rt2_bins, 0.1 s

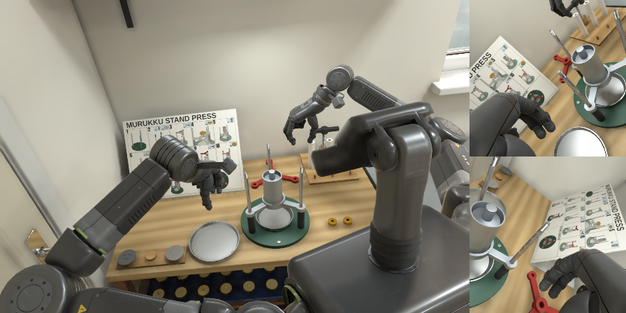R 583 -167 224, 1 1 -100, 45 89 1, 36, tips 15 22 124, 23 73 125, 6 72 126, -10 40 66, -21 40 60. L 425 181 257, 0 0 -100, -82 57 0, 44, tips 15 -17 124, 23 -76 125, 6 -76 125, -10 -40 66, -22 -39 59. Base. Camera -173 287 794, 78 -23 -58, -36 -93 -11

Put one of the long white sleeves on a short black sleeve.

0 139 115 120 128 129 124 159 128 128 128 128 128 128 128 128 128 128 128 128 128 128 128 128 128 128 128 128 128 137 128 128 128 128 128 128 128 128 128 128 128 128 128 128 128 128 128 128
